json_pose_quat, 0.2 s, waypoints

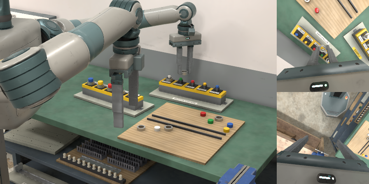R 495 -166 311, 0 0 -100, 0 100 0, 128. L 518 647 144, 0 0 -100, -83 -56 0, 32. Base. Camera 807 -1221 820, -24 89 -38, 97 25 0
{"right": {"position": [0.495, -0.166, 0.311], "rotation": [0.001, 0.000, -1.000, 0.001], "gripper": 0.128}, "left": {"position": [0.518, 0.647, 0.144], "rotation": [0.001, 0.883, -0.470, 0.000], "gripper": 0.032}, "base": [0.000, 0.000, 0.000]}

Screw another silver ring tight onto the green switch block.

{"right": {"position": [0.495, -0.165, 0.311], "rotation": [0.001, 0.000, -1.000, 0.000]}, "left": {"position": [0.511, 0.664, 0.145], "rotation": [-0.002, 0.927, -0.375, -0.004], "gripper": 0.000}}
